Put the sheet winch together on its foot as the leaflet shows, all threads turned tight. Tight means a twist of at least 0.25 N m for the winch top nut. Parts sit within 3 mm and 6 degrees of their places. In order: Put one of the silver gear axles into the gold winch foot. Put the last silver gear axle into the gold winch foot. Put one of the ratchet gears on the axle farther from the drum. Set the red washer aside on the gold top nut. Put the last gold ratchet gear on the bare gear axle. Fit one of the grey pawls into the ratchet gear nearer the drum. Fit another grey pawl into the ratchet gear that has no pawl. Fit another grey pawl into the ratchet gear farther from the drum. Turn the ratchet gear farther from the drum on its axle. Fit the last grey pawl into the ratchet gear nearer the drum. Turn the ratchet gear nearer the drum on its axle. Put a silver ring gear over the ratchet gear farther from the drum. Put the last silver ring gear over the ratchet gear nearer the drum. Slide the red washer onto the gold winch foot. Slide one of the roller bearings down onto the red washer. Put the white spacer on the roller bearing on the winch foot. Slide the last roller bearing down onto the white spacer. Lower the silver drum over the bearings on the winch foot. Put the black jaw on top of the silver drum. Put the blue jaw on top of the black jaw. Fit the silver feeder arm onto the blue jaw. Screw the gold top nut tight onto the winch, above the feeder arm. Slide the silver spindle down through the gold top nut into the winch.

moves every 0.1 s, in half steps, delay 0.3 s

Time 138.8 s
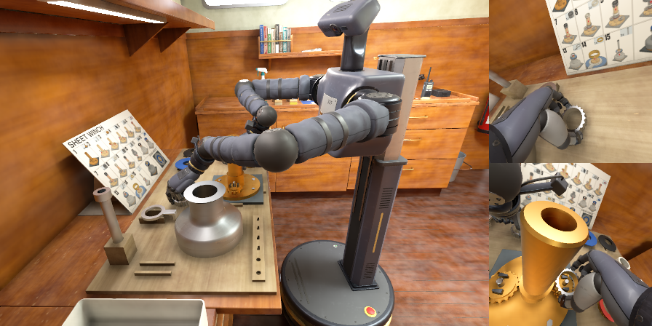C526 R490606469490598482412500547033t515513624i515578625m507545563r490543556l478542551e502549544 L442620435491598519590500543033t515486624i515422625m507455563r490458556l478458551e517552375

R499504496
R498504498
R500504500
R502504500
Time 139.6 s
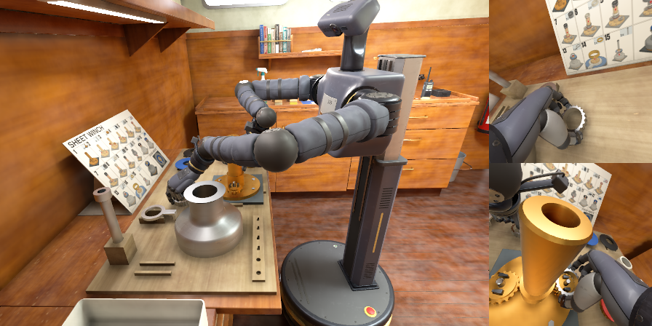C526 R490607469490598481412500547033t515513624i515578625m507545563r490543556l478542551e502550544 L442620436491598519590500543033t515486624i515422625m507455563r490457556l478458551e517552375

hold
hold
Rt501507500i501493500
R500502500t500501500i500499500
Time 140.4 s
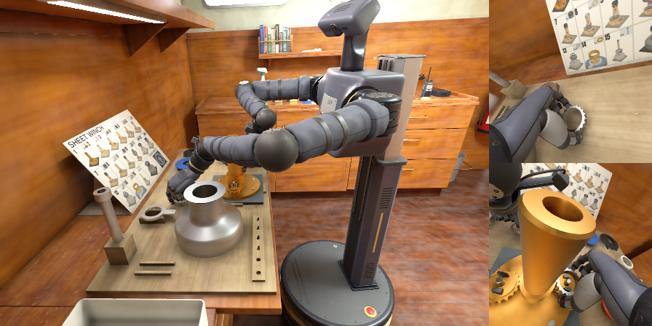C526 R490608469490598481412500547035t515512624i515579626m507545563r490543556l478542551e502550544 L442620436491598519590500543033t515486624i515422625m507455563r490457556l478458551e517552375

R503482521490460503500t500486500i500516500m500499506r500497503l500499504 L555448496500526498500e529462452
R507490533483446504500t500484500i501516500m500500507r500498506l500499503 L590440494502534498500t500487498i502514498e548458432
R510498546479436503500i501512499m500500506r500499504l501499505 L610442493502538498500
R511504550478432501500m500500505r500500503l501499504 L616444494501540496500
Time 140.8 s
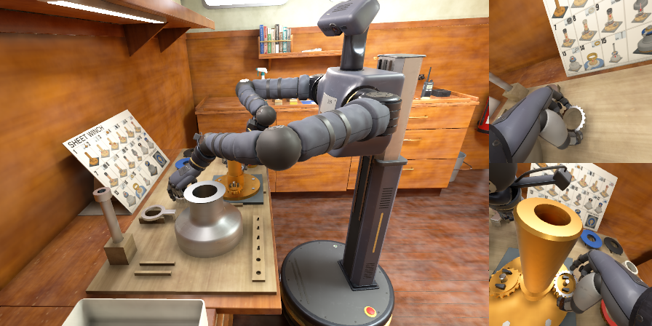C526 R490606470493597475405501531047t515504624i514589626m507544566r490541558l478541553e504548553 L448613435494598519594499533033t515486624i515422625m507455563r490457556l478458551e520547369

R513510552478430497500m500500504r500500502l501499504e598498635 L618450496501540496500
R511512550478432495500r500500502e590482605 L613458498502540498500
R507508539482446496500r500500502 L584480504502530500500
R504506529486460496500r500500502l500500501e536466531 L551502513500522500500e518502486
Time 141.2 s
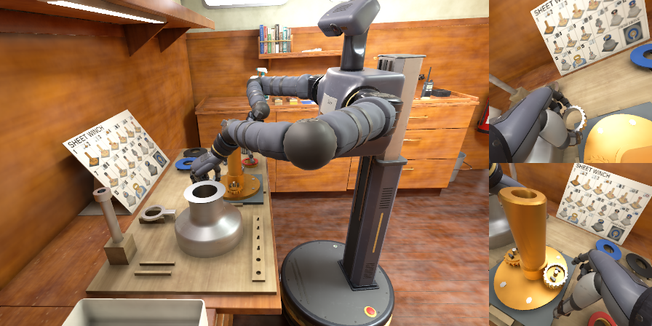C526 R493606479509592461402502483065t515492624i515601625m507544573r490540563l479539558e521548582 L472602434501598521600498506033t515487624i515422625m507455563r490457556l478458551e534541354

R503506525489466494500r500500502 L534514517500516500500e504504499
R501506524491468495500e513476508 L530514518500514502500
R503506523491470495500e513504510 L522514513500510502500
R505506519493468495500e512530512 L511516506500506500500
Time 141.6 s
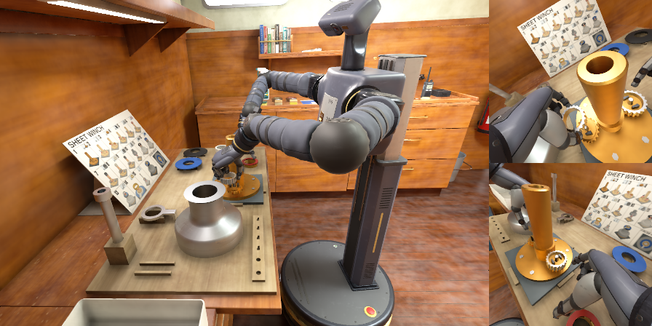C526 R496608486526586457413502451065t515492624i515601625m507544574r490540565l479539559e531542591 L486600436503598521599499488033t515487624i515422625m507455563r490457556l478458551e540541349

R505506519493466495500e511546512 L502518500
R505506519493466493500e509550507 L498518500e498506500
R507508521491460491500e500550498 L498512500e498504502
R512512528490446486500e484548484
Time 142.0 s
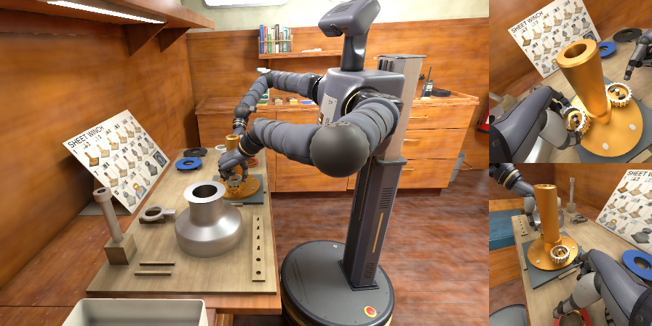C526 R497609491539583460427501432065t515492624i515601625m507544574r490540566l479539560e533546593 L489604437504598520598500483033t515487624i515422625m507455563r490457556l478458551e540543348

R514514532488434484500e468542469 L500502500t502486499
R512512532488430482500e452536453
R512514528493430481500e442528439
R511514522497434481500e439522431
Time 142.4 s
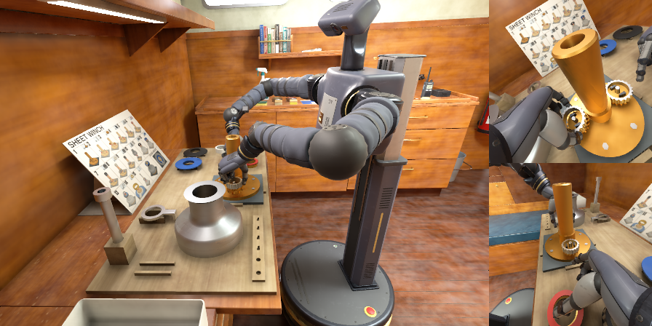C526 R500611497559576472457501410065t515492624i515601625m507544574r490540566l479539560e531556590 L489606438504598521599500483033t515487624i515422625m507455563r490457556l478458551e540544348

R508516513498444484500e447518432
R505518505499460490500
R502514500501476494500
R502508500
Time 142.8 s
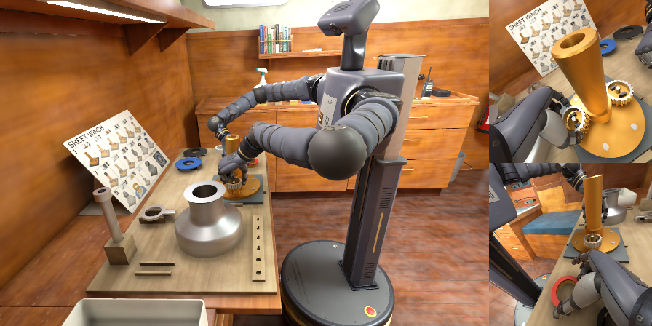C526 R502614503575566501502499400065t515492624i515601625m507544574r490540566l479539560e519562577 L488606437504598521599500483033t515487624i515422625m507455563r490457556l478458551e540544349

hold
hold
hold
R500500500
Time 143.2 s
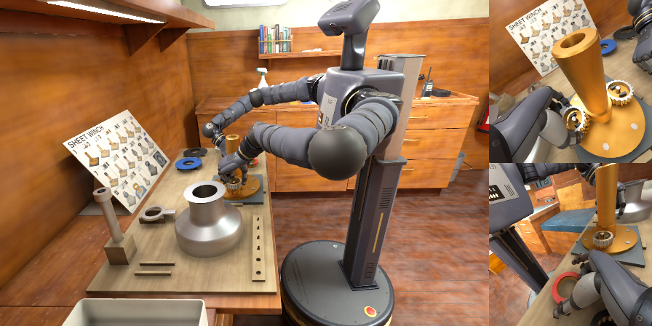C526 R503616503577564509512499401065t515492624i515601625m507544574r490540566l479539560e516563573 L488606437504598521599500483033t515487624i515422625m507455563r490457556l478458551e540544349

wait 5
R498504502502498500500t500505500i500493500 L502500500498500500500
R495510503 L502502500
R495512503t500505500i500493500
R496510501t500504500i500493500 L500504500
R498506500500500502500t500505500i500493500 L500506500
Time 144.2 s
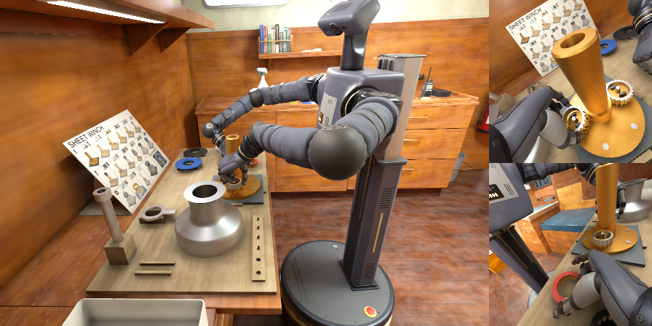C526 R502616504576564510513500401060t515495625i516597625m507544574r490540566l479539560e515564572 L489606437504598520599499483033t515487624i515422625m507455563r490457556l478458551e539544349

R500506500t500505500i500493500 L502508500
Rt500505500i500493500 L502508500
Rt500501500i500498500 L500508500
Rt500505500i500494500m500500499r500500499l500500499
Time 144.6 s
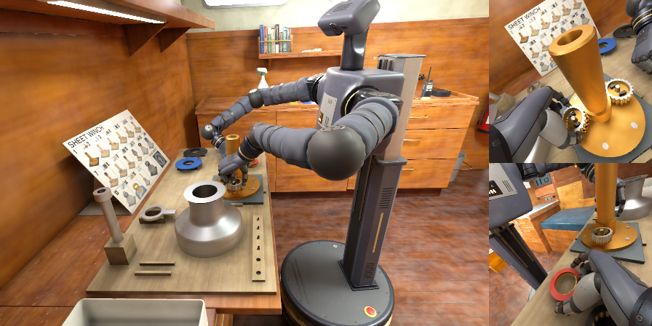C526 R501618504576564510513500401050t515501624i516588625m507544574r490540566l479539560e515564571 L489607437504598520599499483033t515487624i515422625m507455563r490457556l478458551e539544349

Rt499510501i500491501m500500497r500500497l500500497
Rl501500497
Rt499511501i500490500m500500497r500500497
Rt500510500m500500497r500500497l501501498
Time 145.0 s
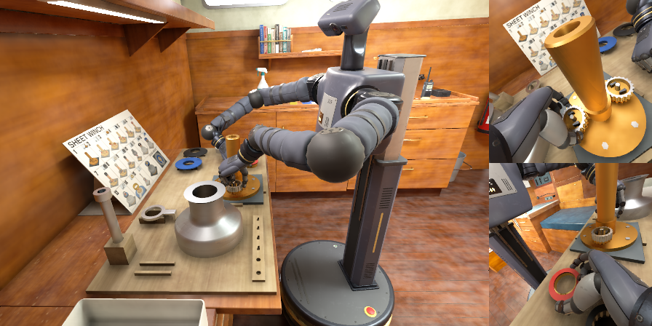C526 R502619504576564510513500401048t516502624i516586625m507544573r490540565l479539559e515564571 L489609437504598520599499483033t515487624i515422625m507455563r490457556l478458551e539545349

Ri500489499m500500497l501500498
Rm500500497r500500497l500500498
Rm500500497r500500497l500500498
R500496500 Lt501490499i501510499
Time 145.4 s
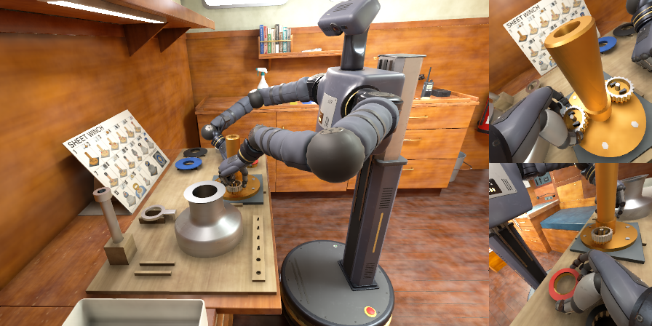C526 R502618504576564510513500401047t515502624i515585625m507544568r490540561l479540555e515564571 L489608437504598520599499483033t515487624i515422625m507455563r490457556l478458551e539545349

R500478498500504500500i501491500m500500497r500501498l500501498 Lt500497500i500504500
R497454494498508500500 L502498500t500501500i500499500
R489424478496514499500e502468514 L502496500t500502500i500498500
R483404461496518499500m500501498r499501499l500501499e497460508 L500492500500502500500t500503500i500497500
R477394448496522499500e494460501 L499476494504504499500t500504500i500496500
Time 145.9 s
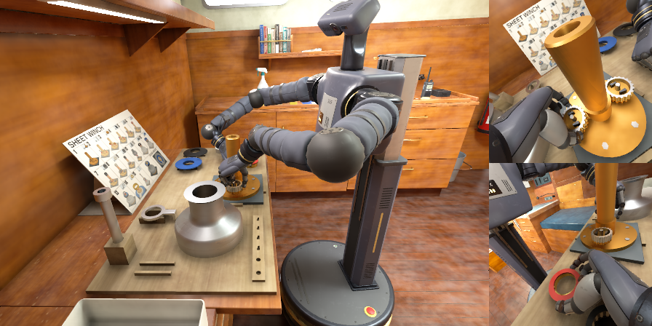C526 R501615504576564509511500401047t515502624i515585625m507544565r490540558l479540553e516563573 L488608437504598520599499483034t516487625i515421626m507455563r490457556l478458551e539545349

R474394440494522499500e493472495 L494460485510504497500t500506500i500494500m500501505r500502504l500502504
R474396438494522499500r500501499l500501499e489482488 L485442462519508495500t500504500i500495500m500502507r500501503l500501503
R475396436494524499500e488490484 L474428438525512493500t500502500m500502508r500502507l501502506
R473400432496524499500e487486480 L465424418529512494500m500500506r500501504l500501503
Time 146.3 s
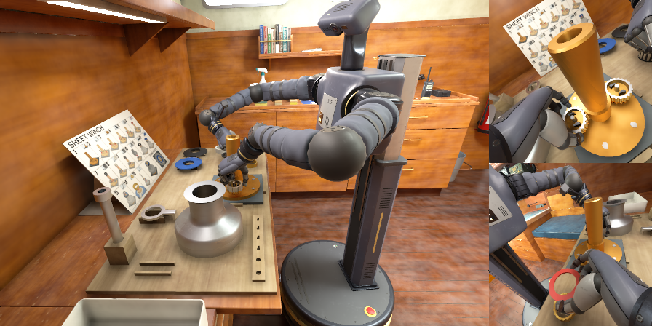C526 R497595495576565496497497400048t515502624i515585625m507545563r490541557l478541552e515555574 L488605437505597522598499481040t515491625i515417626m507455563r490457556l478458551e542543347

R472408423498524500500 L462430410531512492500m499499504r500500504l500500503
R474426410500522498500 L459442403532512490500m499499503r500500502l500500502
R480448398502522498500e471486446 L456454397532512488500r500500502
R488478399506520499500 L454468393534512487500m500500501r500500502
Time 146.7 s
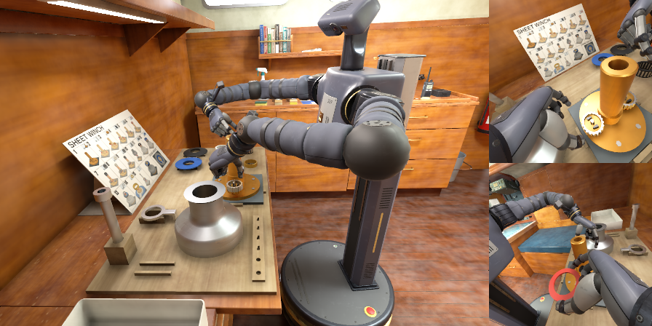C526 R491573480574564481480494402048t515502624i515585625m507545562r490542556l478542551e511551569 L483590423512592538596499474044t515494625i515413626m507457572r490459562l478461557e557541339

R492498414508518499500 L455478391534512487500r500500502l501500501
R496514445506512499500 L456490393532512486500r500501501e466514513
R499522476504508499500 L458504397532512488500r500501501
R501520496 L461522418530512488500
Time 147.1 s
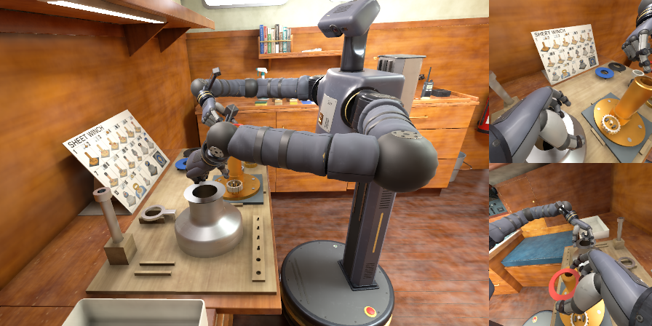C526 R487564459572564472466497406048t515502624i515585625m507545562r490542556l478542551e506548557 L474580402523578558594498465044t515494625i515413626m506457574r490459565l478460558e559546338

L467538435528510488500e427552542
L474546452526508489500e429562549
L487550476523506491500e450554543
L496542497517502494500e470544528
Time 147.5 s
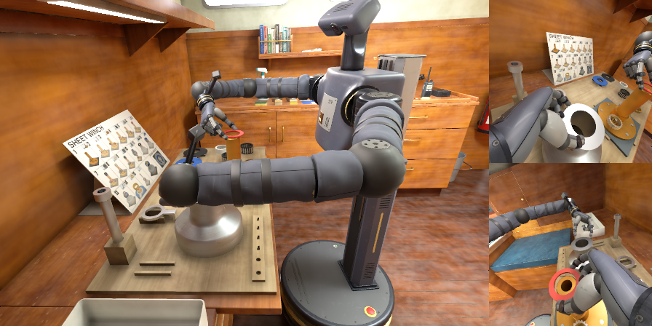C526 R487568453571564471461500408048t515502624i515585625m507545562r490542556l478542551e505548555 L465582383536561571590498456044t515494625i515413626m506457574r490460566l479460559e546552345

R502498500 L499522504e486526512
L500508502500500498500e495506505
L500500500
hold
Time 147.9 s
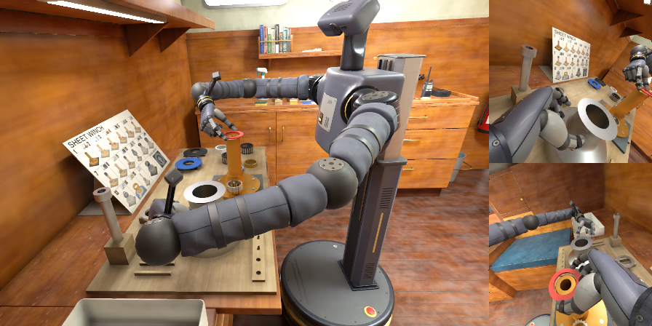C526 R487568453571564471461500408048t515502624i515585625m507545562r490542556l478542551e505548555 L463591379541547578588500453044t515494625i515413626m506457574r490460566l479460559e538562351

hold
hold
R500502502
R498504502500500498500
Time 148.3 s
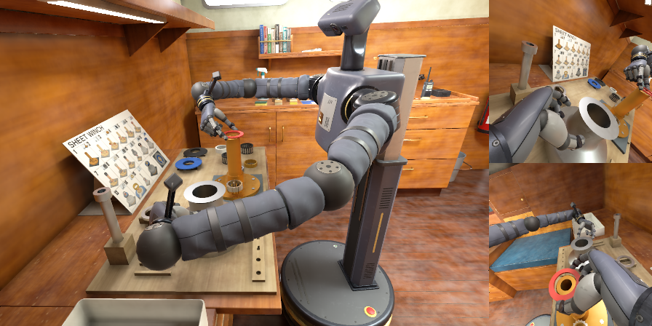C526 R487568453571564471461500408048t515502624i515585625m507545562r490542556l478542551e505548555 L463591378541547578588500453044t515494625i515413626m506457574r490460566l479460559e538561351

R498506502
R500506500
R502506500
R502508500
R500512500
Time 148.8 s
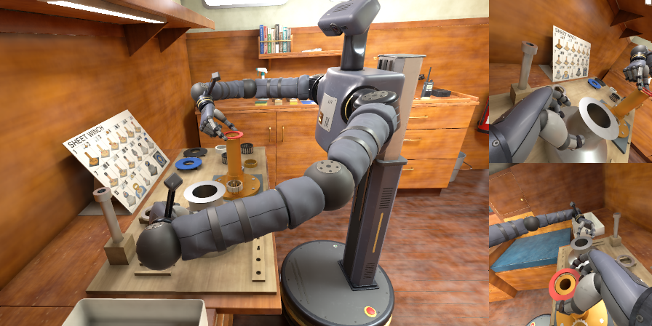C526 R487569453571564471461501408048t515502624i515585625m507545562r490542556l478542551e505549555 L463591378541547578588500453044t515494625i515413626m506457574r490460566l479460559e538561351

R500516500
R500522500
R500528502
R500540502
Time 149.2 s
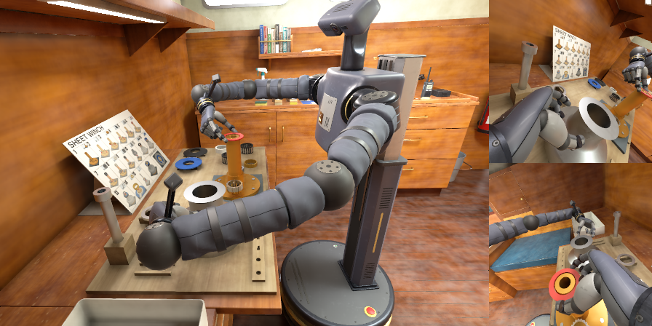C526 R487571453571564471461501408048t515502624i515585625m507545562r490542556l478542551e505550555 L463591378541547578588500453044t515494625i515413626m506457574r490460566l479460559e538561351

R500552500
R500570500
R500584500e505540497
R500588502e506536499
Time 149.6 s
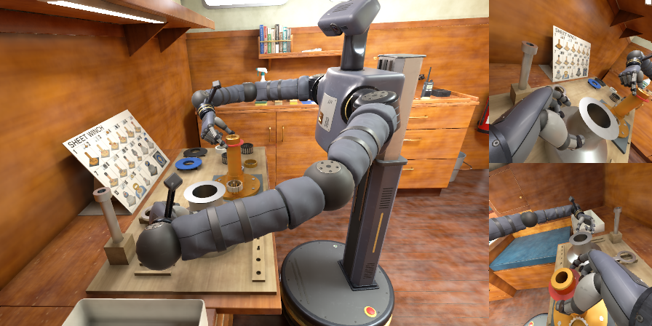C526 R487578453571564471461501408048t515502624i515585625m507545562r490542556l478542551e506555555 L463591378541547578588500453044t515494625i515413626m506457574r490460566l479460559e538561351

R500580502
R500560500
R500540500
R500522500
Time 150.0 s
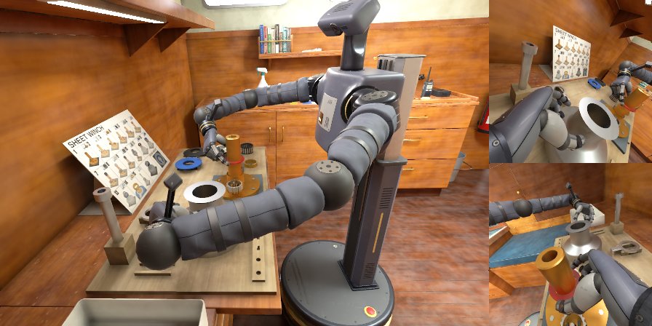C526 R487596454571564471461501408047t515502624i515585625m507545562r490542556l478542551e507564555 L463591378541547578588500453044t515494625i515413626m506457574r490460566l479460559e538561351

R502512500
hold
R500502500
hold
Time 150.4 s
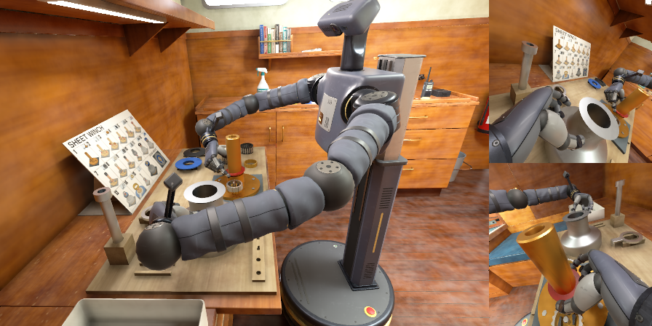C526 R487604454571564471461501408047t515502624i515585625m507545562r490542556l478542551e507567554 L463591378541547578588500453044t515494625i515413626m506457574r490460566l479460559e538561351

hold
hold
R500498500t501505501i500495500
R500496500t500501500i500499500
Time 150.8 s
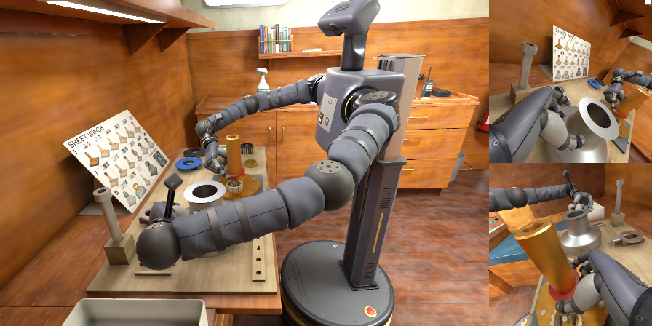C526 R487604453571564471461501408047t515502624i515585625m507545562r490542556l478542551e507567554 L463591378541547578588500453044t515494625i515413626m506457574r490460566l479460559e538561351

Rt500499500i500502500
R500494502t500497500i500503500
R494484511496508499500t500496500i500504500
R486474526494514497500t500493500i500510500m500499503r500499502l500499501
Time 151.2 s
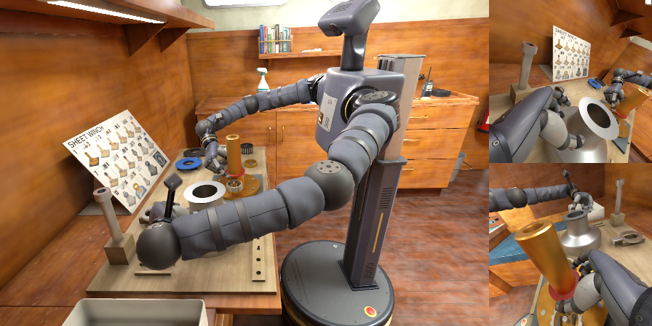C526 R486604453571564471461501408049t515501624i515586625m507545562r490542556l478542551e507567554 L463591378541547578588500453044t515494625i515413626m506457574r490460566l479460559e538561351

R473480561496520499500i500511500m500499506r500497503l501498505
R467490590496524501500t500497500r500499506l500499503e535488580
R478504612498526500500m500500506l501498505
R494514618500524498500m500500506r500500503l500499504
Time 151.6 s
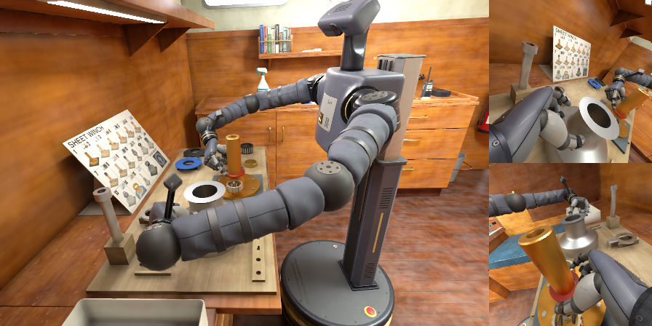C526 R484600457570562464455499411059t515495624i515594626m507544564r490541557l478542552e510566561 L463591378541547578588500453044t515494625i515413626m506457574r490460566l479460559e538561351

R498520619500522498500r500500502
R496520619500520498500r500500502l500500502e566496576
R496520619500520498500t500501500m500500501r500500502e565490568
R496522617502520498500r500500502l501500501e566492560
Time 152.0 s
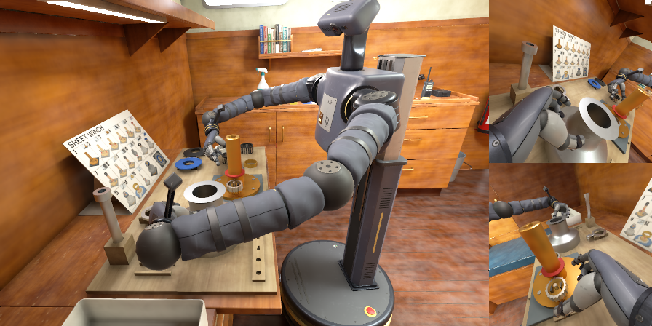C526 R480601480562562452439498420063t515494624i515599625m507544572r490540562l478539557e523566581 L463591379541547578588500453044t515494625i515413626m506457574r490460566l479460559e538561351

R495520608502520498500r500500502e560492549
R495520596500518498500e551494537
R497522568500516500500
R499524538500512500500
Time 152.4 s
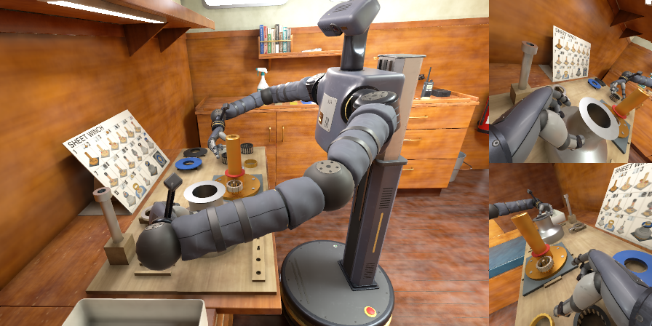C526 R479606505554562443428499431062t515495624i515599625m507544574r490540565l479539559e537564594 L463591379541547578588500453044t515494625i515413626m506457574r490460566l479460559e538561351

R500516514
R499506504500502498500
hold
hold
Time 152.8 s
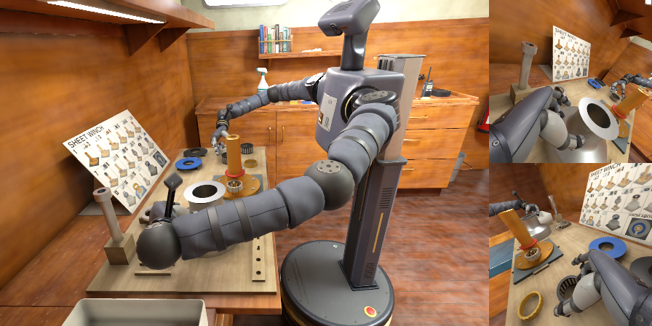C526 R478610518548562437421499439062t515495624i515599625m507544574r490540566l479539559e543564597 L463591379541547578588500453044t515494625i515413626m506457574r490460566l479460559e538561351

hold
R502508498t500505500i500495500
R502518498502500500500
R500522500t500505500i500496500
R500518500t500505500i500496500
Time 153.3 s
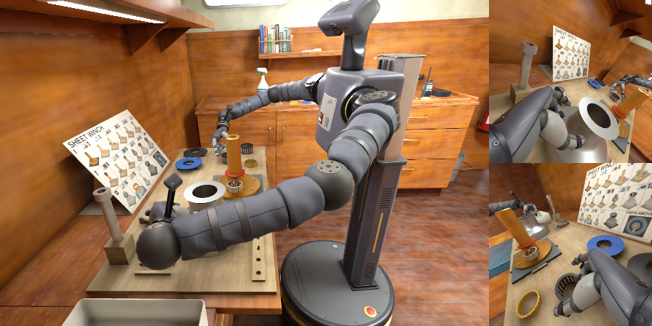C526 R478611518548561437420500439061t515495624i515599626m507544574r490540566l479539559e543564597 L463591379541547578588500453044t515494625i515413626m506457574r490460566l479460559e538561351

R500514500t500505500i500496500
R500510500t500505500i500496500
Rt500505500i500496500
Rt500505500i500496500
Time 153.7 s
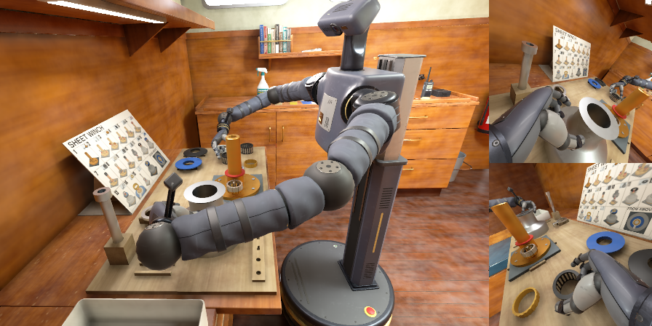C526 R478615518548562438420500439051t515502624i515592626m507544574r490540566l479539559e542566597 L463591379541547578588500453044t515494625i515413626m506457574r490460566l479460559e538561351

Rt500505500i500496500
Rt500499500i500496500
Ri500496500
Ri500496500
Rt500501500i500499500
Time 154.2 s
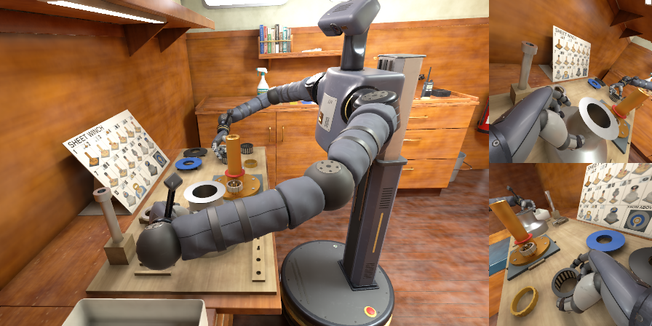C526 R478616518548562438420500439043t515507624i515586626m507544574r490540566l479539559e542566596 L463591379541547578588500453044t515494625i515413626m506457574r490460566l479460559e538561351

Rt500507500i500495500r500500499
Rt500512500i501490500m500500497r500500497l500500497
Rt500514500i501488499
R500498498i501488499m500500497r500500497
R500480498t501513499i501487498m500500497r500500497l501501498
R501458492i501487499m500500497l501501498
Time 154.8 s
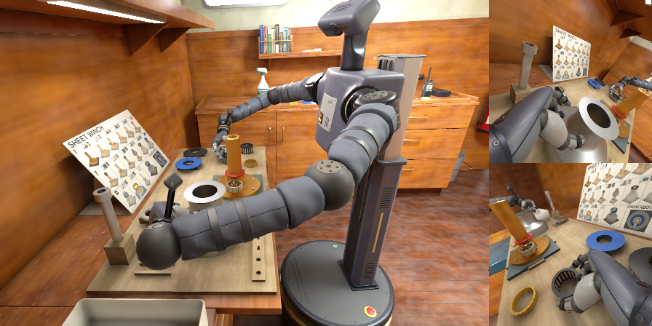C526 R478616518548562438420500439040t515508625i515583626m507544571r490540563l479539557e542566596 L463591379541547578588500453044t515494625i515413626m506457574r490460566l479460559e538561351

R506430473498500500500m500500497r500500497l501501498
R509412451m500500497r500500497l500500498e494470503
R511404435498500500500e484464498
R512406425m500500497r500501498l500500498
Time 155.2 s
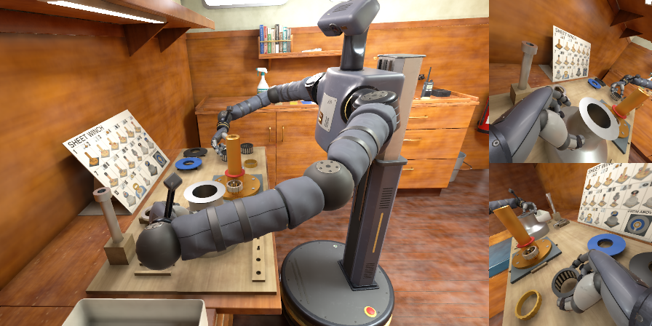C526 R479608515548562437420500439040t515508624i515583625m507544568r490540560l479540555e543564597 L463591379541547578588500453044t515494625i515413626m506457574r490460566l479460559e538561351

R513408421496500497500
R513408421
R515408421m500501498r499501499l500501499
R513410419498500500500e457462472
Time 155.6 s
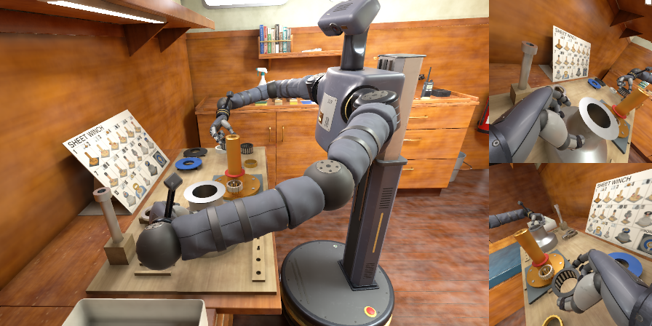C526 R481588500548560437420500439040t515508624i515583625m507544565r490541558l479540552e538557596 L463591378541547578588500453044t515494625i515413626m506457574r490460566l479460559e538561351

R514414415e454456467
R514420411498500500500r500501499e449458459
R515432403e448460450
R516446399e446454440
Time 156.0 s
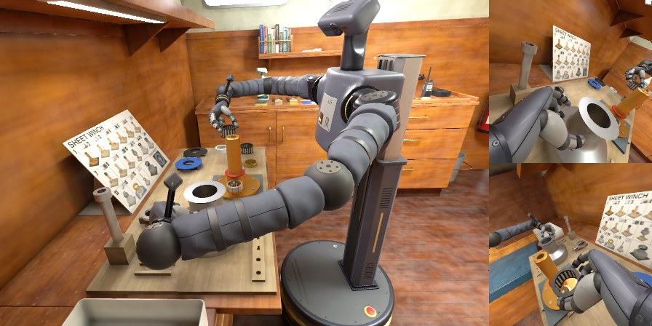C526 R484569482549559436421500439040t515508624i515583625m507545563r490542557l478541552e529549590 L463591379541547578588500453044t515494625i515413626m506457574r490460566l479460559e538562351

R515472405502500502500
R513492419504500503500
R507510448504502503500
R503518476
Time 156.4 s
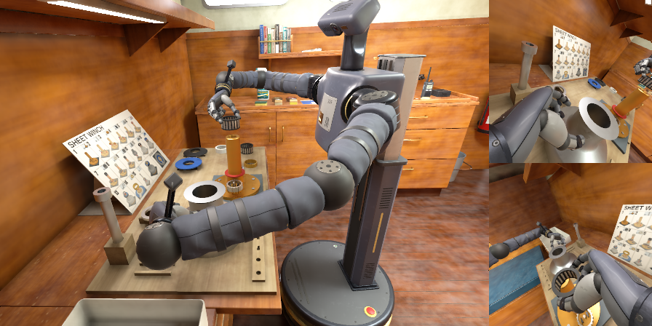C526 R487558461549560436421499439040t515508624i515583625m507545563r490542556l478541551e518540579 L463591378541547578588500453044t515494625i515413626m506457574r490460566l479460559e538561351

R503514494
R502506500500500500500
hold
hold
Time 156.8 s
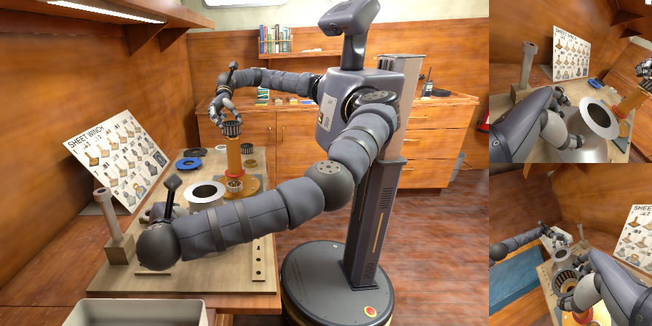C526 R488561454548562437420500439040t515508624i515583625m507545563r490542556l478541551e515539573 L463591378541547578588500453044t515494625i515413626m506457574r490460566l479460559e538561351

hold
hold
hold
hold
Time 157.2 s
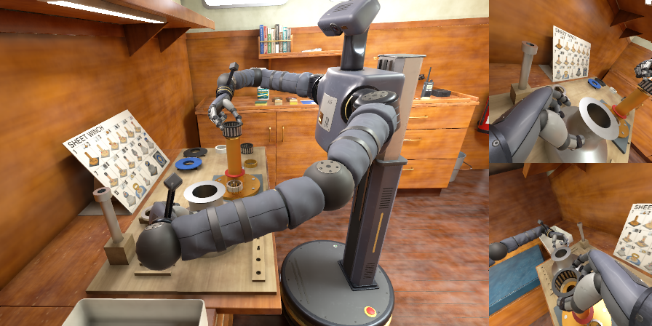C526 R488561454548562437420500439040t515508624i515583625m507545563r490542556l478541551e515539573 L463591378541547578588500453044t515494625i515413626m506457574r490460566l479460559e538561351

R500504502500500498500
R499508504501500496500
R499510504
R500508502t502513500i500487499r500501499
R502508500
R502508500
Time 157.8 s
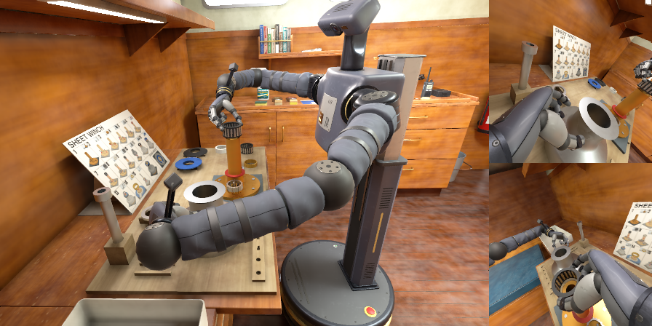C526 R488562454549561437420501439040t515508624i515583625m507545563r490542556l478541551e515540574 L463591378541547578588500453044t515494625i515413626m506457574r490460566l479460559e538561351

R500510500
R500514500
R500522500
R502528500e500504500
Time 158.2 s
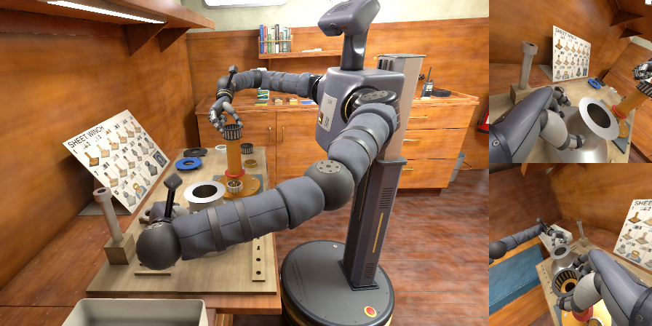C526 R488564454549561437420501439040t516508625i514583625m507545563r490543556l478541551e515541574 L463591378541547578588500453044t515494625i515413626m506457574r490460566l479460559e538561351

R502540502
R500550502
R500570502
R500584500
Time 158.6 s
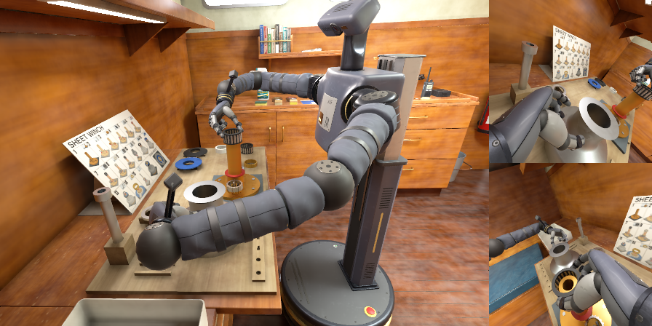C526 R488569454549561437420501439040t516508625i514583625m507545563r490543556l478541551e515543574 L463591379541547578588500453044t515494625i515413626m506457574r490460566l479460559e538561351

R502586502
R502576502e501538496
R500556502t500513499i502487499e499524494
R500538502
